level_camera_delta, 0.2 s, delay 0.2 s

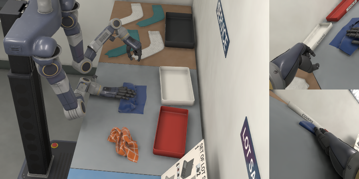R -23 1423 1640, 54 84 -2, 84 -54 -8, 30, tips 55 104 74, 27 143 97, 4 154 102, -18 145 97, -40 123 85. L 52 1269 1850, 13 99 -6, -90 14 41, 17, tips 15 -24 124, 15 -70 126, 6 -44 74, -10 -41 66, -21 -39 60. Base. Camera 2175, 2 63 78, 100 -4 0

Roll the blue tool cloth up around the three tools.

R499504499501500501499t500500500i500499502m500499501r500494506l500500500 L500500500500500500501t500501501i500501500m500500500r500500499l500500500 B500500500
